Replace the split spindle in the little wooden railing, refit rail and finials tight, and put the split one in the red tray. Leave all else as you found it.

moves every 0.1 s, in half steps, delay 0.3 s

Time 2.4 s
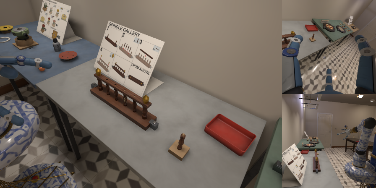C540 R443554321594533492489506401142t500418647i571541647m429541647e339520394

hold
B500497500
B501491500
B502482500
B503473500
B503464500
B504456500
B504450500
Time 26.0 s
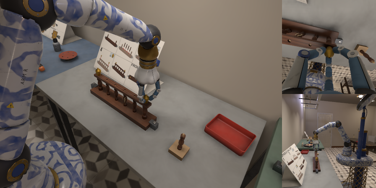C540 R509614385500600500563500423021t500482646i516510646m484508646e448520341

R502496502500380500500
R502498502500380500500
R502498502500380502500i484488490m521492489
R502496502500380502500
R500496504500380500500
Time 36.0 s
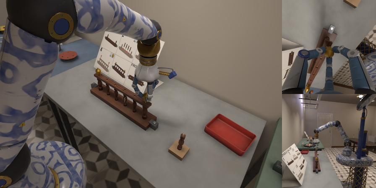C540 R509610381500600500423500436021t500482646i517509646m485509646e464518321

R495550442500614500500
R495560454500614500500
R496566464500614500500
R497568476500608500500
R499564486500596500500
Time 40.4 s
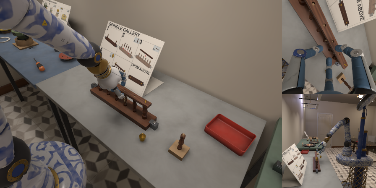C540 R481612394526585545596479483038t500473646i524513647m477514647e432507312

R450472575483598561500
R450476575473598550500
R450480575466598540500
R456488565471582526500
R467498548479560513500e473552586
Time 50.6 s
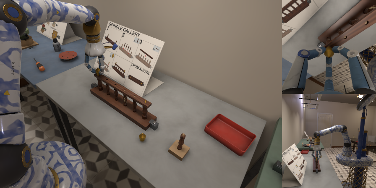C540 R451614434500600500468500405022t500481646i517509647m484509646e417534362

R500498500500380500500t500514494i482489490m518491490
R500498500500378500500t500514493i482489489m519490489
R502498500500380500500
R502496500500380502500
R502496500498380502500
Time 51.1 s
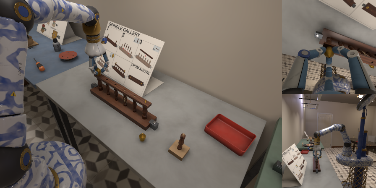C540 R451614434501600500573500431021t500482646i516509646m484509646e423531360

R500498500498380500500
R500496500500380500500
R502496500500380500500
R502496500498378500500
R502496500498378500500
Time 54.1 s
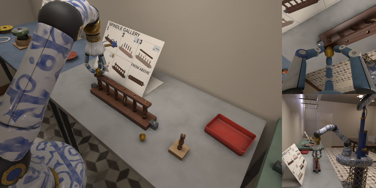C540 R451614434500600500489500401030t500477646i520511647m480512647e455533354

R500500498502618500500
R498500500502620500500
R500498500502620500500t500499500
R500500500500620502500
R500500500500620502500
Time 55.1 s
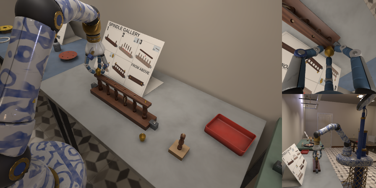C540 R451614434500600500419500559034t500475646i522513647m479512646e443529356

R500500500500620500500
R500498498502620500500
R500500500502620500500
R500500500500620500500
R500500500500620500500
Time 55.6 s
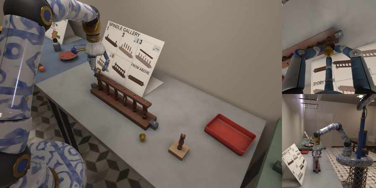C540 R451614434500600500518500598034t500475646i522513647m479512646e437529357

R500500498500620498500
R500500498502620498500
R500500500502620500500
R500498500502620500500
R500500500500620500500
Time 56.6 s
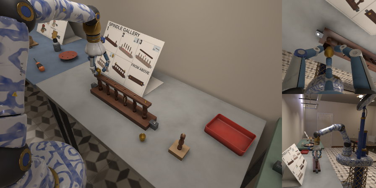C540 R451614434500600500566500425034t500475646i522513647m479512646e425531360

R500500500500592498500t500504500i495497500m504498500
R498500500500562500500m504498500
R500500500500532500500t500504500i495497500m504498500
Rt500504500i498498500m504498500
Rt500504500i499500499m500499500
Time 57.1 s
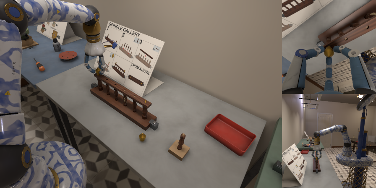C540 R451614434500600500474500404027t500478646i518511647m481511646e418533361

Rt500503499i494497497m505497498
R500500500500486500500t500508496i486493493m512493494
R500500500500440500500t500509495i484491492m515492492
R500500500500398500500
R500498500500382500500t500510496i485490492m515492492
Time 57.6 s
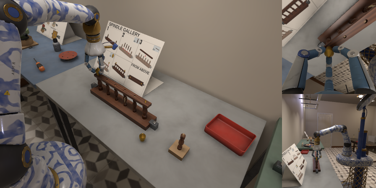C540 R451614434500600500467500406023t500481647i517510647m483510647e417534362

R500498500500380500500t500511495i483489491m517491491
R500498500498380502500t500513494i482488489m519490489
R500498500498382502500
R500498500500380500500i482488489m519491489
R500498500500380500500
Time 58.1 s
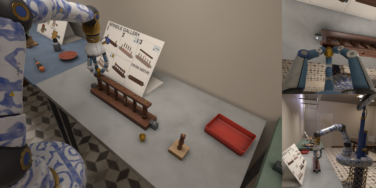C540 R451614433501600500558500418021t500481646i515509646m484509646e422531360

R500498500498380500500
R500498500498380502500
R500498500498380502500
R500498500498382500500
R500498500500380500500e516498497
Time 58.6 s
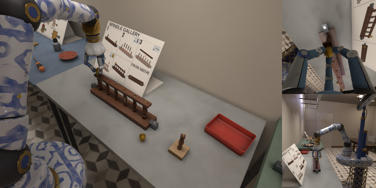C540 R451614434501600500599499517021t500481646i515509646m484509646e429529358

R500498500498380500500
R500498500498380500500
R502498500498380500500
R502498500498380500500
R502498500498380500500
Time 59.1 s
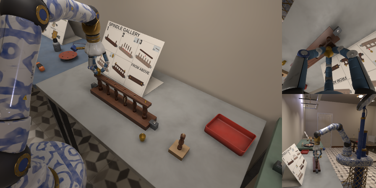C540 R451614434501600500528500596021t500481646i515509646m484509646e434529357

R502498500498380500500
R502498500498380500500
R502496502500380500500
R502496502500380500500
R502498502498380500500
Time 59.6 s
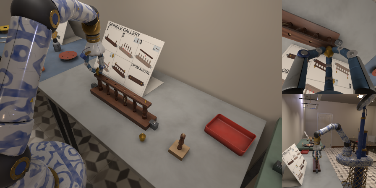C540 R451614433500600500425500567021t500481646i516509646m484509646e441529356

R502498502498380500500
R502496502500380500500
R502496502500380500500
R502496502500380500500
R502496502500388500500t500509496i488491494m513494494
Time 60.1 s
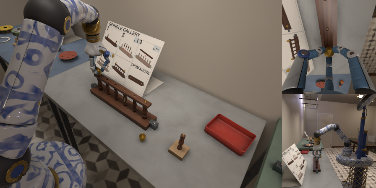C540 R451614433500600500407500462021t500482646i516509646m485509646e448530355

R502496502500408500500t500502499i497498499m503498499
R502498502500436500500t500499500i501500500m500500499
R502498502500468500500t500498500m499500499
Rt500497500i502499499m500500499
Rt500497500i502500499m500501499
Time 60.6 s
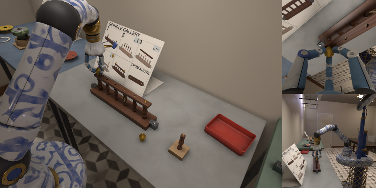C540 R451614433500600500480500402023t500482646i516511647m483510647e454532354

R498500500500500500500t500497500i504502499m499501499
Ri503502500
hold
Rt500499500i502501500m499501500
Rt500499501
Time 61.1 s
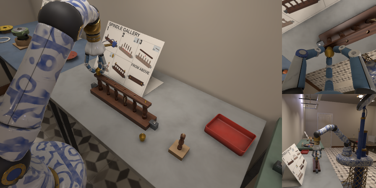C540 R451614434500600500488500401028t500478646i519511646m481512646e455533354

Rt500498501m499500501
Rm499500501
hold
R500498498500502500500
R500498498500536500500
R500500500502584500500
R500500500502612500500
R500500500502618500500
R500500500500618500500
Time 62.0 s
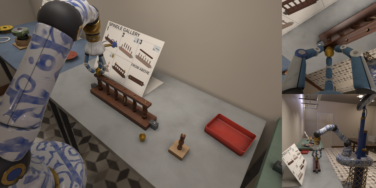C540 R451613433500600500478500402034t500475647i522513646m479512647e454532354

R500498500500620500500
R500498498502620500500
R500500498502620500500
R500500500502620500500e468494506
R500500500500620500500
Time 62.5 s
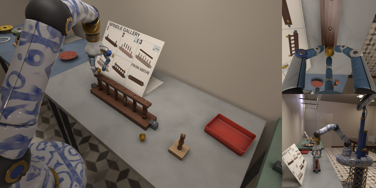C540 R451614434500600500404500474034t500475647i522513646m479512647e448530355

R498498500500620500500
R500500500502620500500
R500500500502620500500
R500500498500620500500
R500500500500620500500
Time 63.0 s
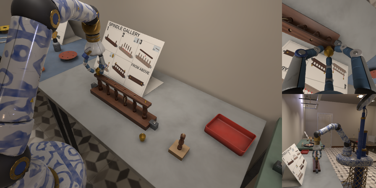C540 R451614434500600500435500576034t500475647i522513646m479512647e441529356

R500500500502620500500
R500500498502620500500
R500500498502620500500
R500500500500620500500
R500500500500620500500
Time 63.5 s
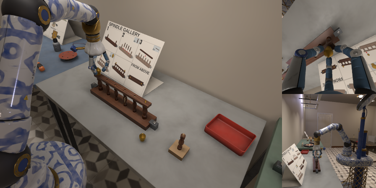C540 R451614434500600500540500592034t500475647i522513646m479512647e435529357

R500500500502620500500
R500498500502620498500
R500498500500620498500
R500500500502618500500
R500500498502618500500
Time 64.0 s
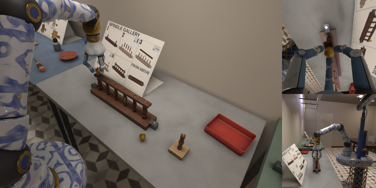C540 R451614434500600500600500504034t500475647i522513646m479512647e429529358

R500500498500620500500e468510508
R500500500500620498500
R500500500500620498500t500502500m501499500
R500500500502604500500t500505500i497498501m505497500
R500500500502580500500t500505500
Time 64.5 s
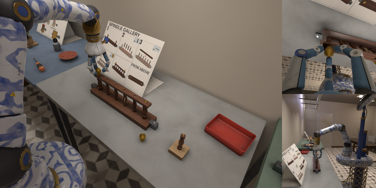C540 R451614433500600500557500418034t500475647i522513646m479512647e422531360

R500500498500546500500t500505500i496498500m505497500
R500500498498518500500t500505500i495497500m505497500
Rt500501500i495497500m505497500
R500500500i498499500m501500499
Rt500507497i494496497m507496496
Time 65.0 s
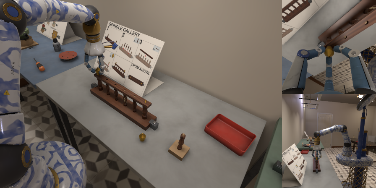C540 R451614434500600501467500406026t500480647i519511647m483510647e417533361

R500500500500464500500t500513494i487493492m514492492
R500500500500416500500t500515493i484491491m517490491
R500498500500388500500t500513494i487491492m515492492
R500498500500380500500t500513494i486490492m517491491
R500498500500380502500t500515493i484489490m519490489
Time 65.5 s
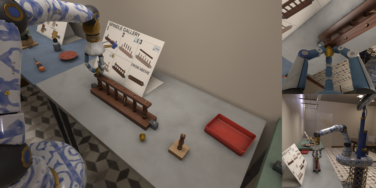C540 R451614434500600500484500401021t500481647i516510647m484508647e418533362

R502498500498380502500i483488489m520489488
R500498500498378500500t500515493
R500498502500378500500
R500498502500380502500
R500498502500380502500
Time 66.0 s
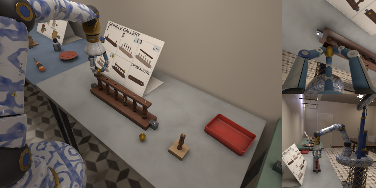C540 R451614433500600499581500442021t500482646i516511646m484508647e424531359

R500498502500378500500
R500498502500380500500
R500498502498380500500
R498498502498380500500i484487490m521491488
R498498502498380502500
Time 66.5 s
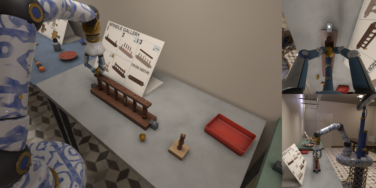C540 R451614433500600500593500538020t500482646i516511646m484508647e431529358

R498498502500380502500e518500497
R498498502500380500500
R498496500498380500500
R498498500498382500500
R498498500498380500500
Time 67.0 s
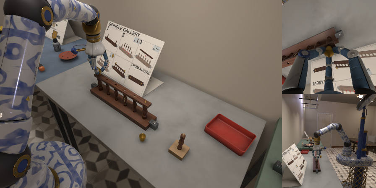C540 R451614433500600500494500600020t500482647i516510646m485508646e437529356

R498496500498380500500
R498496500498380502500
R500496500500380502500
R500496500500380500500
R500496500500380500500
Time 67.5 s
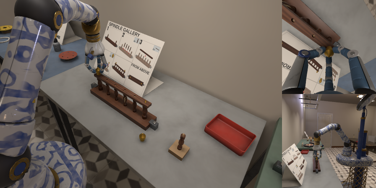C540 R451614434501600500408501539020t500482647i516510646m485508646e443529355

R500496500498380500500
R500496500498380500500
R500496500500380500500
R502494500500398500500
R502496500500420500500
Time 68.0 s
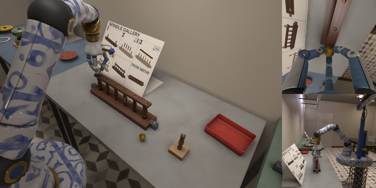C540 R451614434500600500418500442020t500482647i517510646m485509646e450531355

R500498500500452500500
R502498500500482500500m518489489
hold
hold
R500486500
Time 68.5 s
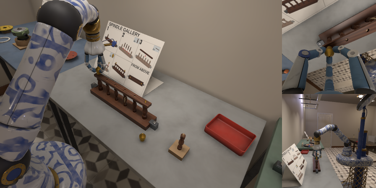C540 R451613433500600500488500401020t500482647i517509646m486509646e455532354

R496474498500506500500
R476482493500524500500t500513494i484489491m515491491
R453500489500548500500t500511495i487491493m513492493
R437518484500574500500t500513494i485490491m514491492
R431528480502592500500t500514493i483489490m516490491
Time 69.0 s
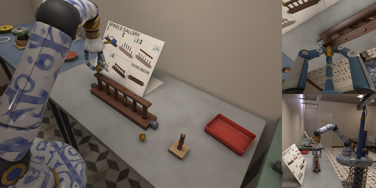C540 R450609433500600500485500401020t500482647i517509646m486509646e455532353

R433542482502600500500t500516492i481488488m518489489
R439552483500602500500
R451564487500602500500i481488489
R463572490502600500500e459506518
R478570493502592502500
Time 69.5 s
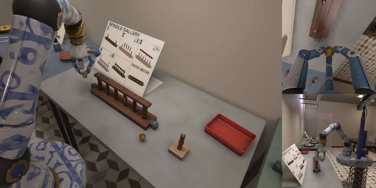C540 R433617429500600500420500439020t500482647i517509646m486509646e445527352

R488562497500576502500
R496552496500548500500
R498540498500520500500
R498522498500506500500
Rt500513494i484490491m515490492
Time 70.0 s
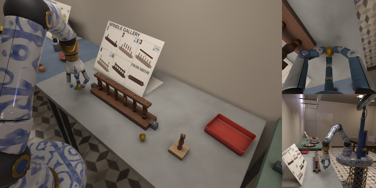C540 R426635427500600500401500517020t500482647i517509646m486509646e436530358

Rt500511495i487492493m512492494
R502498500
Rm513492493
hold
hold
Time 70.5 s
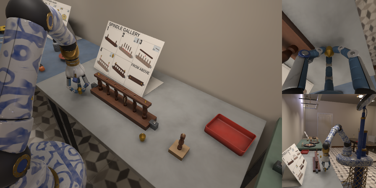C540 R426640427500600500402500522021t500482647i517510646m485509647e435531360

hold
hold
hold
R502498500
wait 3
R498508500
R498516500
R500520500
R500518500t500509497i490493495m510494495
R500510502t500503499i497498499m503498499
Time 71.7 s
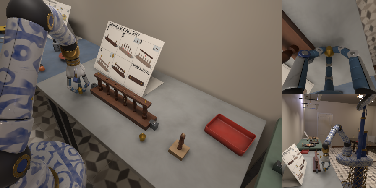C540 R426640427500600500402500522021t500482647i517510646m485509647e435532360

Rt500499500i501500500m499500500
Ri501501500m499501500
Rt500498500i501501500m498501500
Rt500498500i502501500m498501500
R500500498500498500500t500494500i505503500m494504500
Rt500494500i505503500m494504500
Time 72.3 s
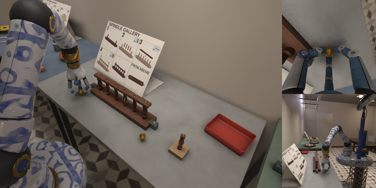C540 R426644427500600500402500522025t500480647i519511647m483510647e435533362

R500500500i503502500
hold
R500496500500502500500i501500500m498501500
R500478500500508500500t500494500i506503500m494503500
R500458500502518500500t500490500i509505500m491505500
R504432498504540500500
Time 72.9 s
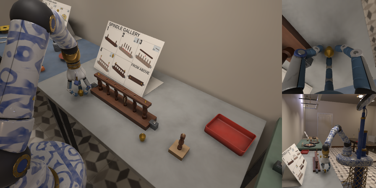C540 R426644427500600500402500521038t500473647i523514647m477514647e435534362

R510414493508564502500
R529404488520582505500
R551404481529592508500
R576420472529594510500
R592440469523596511500
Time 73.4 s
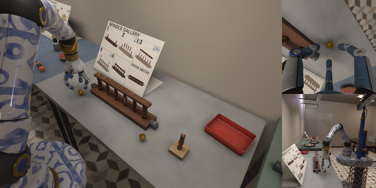C540 R427630427500600503413499548057t500463647i532518647m469518647e433526355

R606458468511596511500
R610472468499594514500
R614484469485596517500
R612490469475594517500
R603500472475582513500
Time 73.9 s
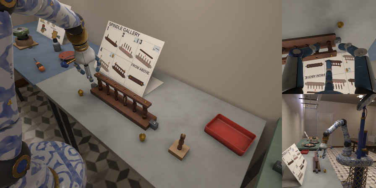C540 R448611420504597523482478596058t500463647i532519647m468519647e433513334

R587508475480566509500
R561520482488538505500
R537526490494514502500
R518518495498504500500
hold
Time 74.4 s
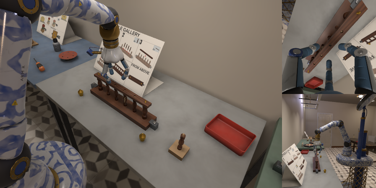C540 R476609412501600502559498581058t500463647i532519647m468519647e441519342

hold
hold
hold
hold
hold
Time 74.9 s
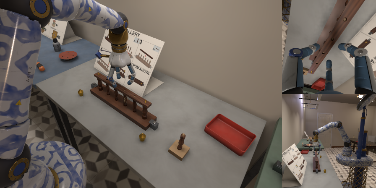C540 R481613411500600500564500577058t500463647i532519647m468519647e444521345

R502512500
R502526502
R500532502
R500532502t500504500i497498500m503498500e497508512
R500524500t500510500i492496500m508495500
R500514500i492495500
R500506498t500505498i494497498m506496498
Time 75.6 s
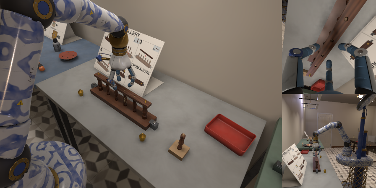C540 R481617411500600500564500577058t500463647i532519647m468519647e444522346

R500502500t500503500i498499500m502499500
Rt500501500i499499500m501499500
Rt500505499i496497499m505497499
Rt500508497i492495497m509495497
hold
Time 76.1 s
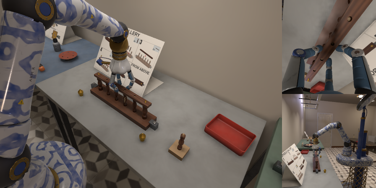C540 R481621411500600500564500577041t500472647i525515646m475514646e444523348

Rt500509497
Ri497496499m502495499
Rt500508498i498495499
R500492500
R500484500
R500480500t500508497i499495499m501494498
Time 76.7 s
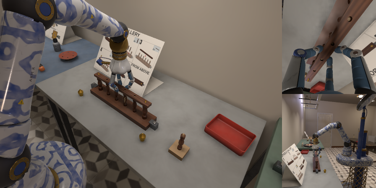C540 R481621411500600500564500577033t500473647i520513645m481513645e444523348

R500480500
R502480500
R500482498
R500482498i499495499m500495499
R500484500
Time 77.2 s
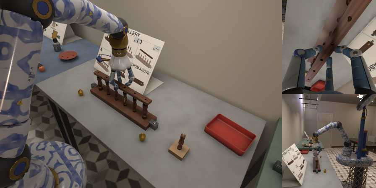C540 R481617411500600500564500577033t500473647i520513645m481512645e443522347

R500488500
Ri500495499m499494500
hold
R500500500
hold
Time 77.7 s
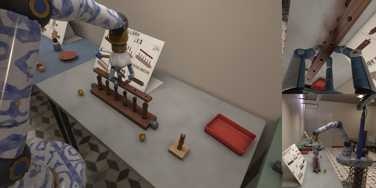C540 R481613411500600500564500577033t500473647i520512645m481512645e443521345

hold
hold
R489496487
R474496469
R459512452
R451530443
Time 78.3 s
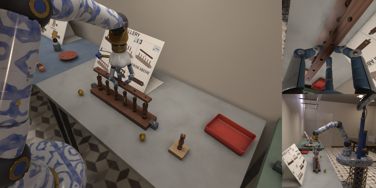C540 R481613411500600500564500577033t500473647i520512645m480512646e443521345

R451544441
R453552445
R459564454
R468574464
R478580473
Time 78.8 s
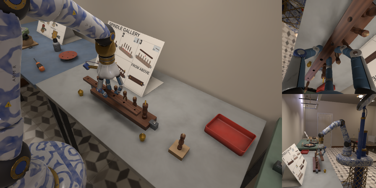C540 R470620397500600500564500577033t500473647i520512645m480512646e438515336

R485580483
R492562492
R498542498
R500530498
R500522498t500507498i500496500m500496499
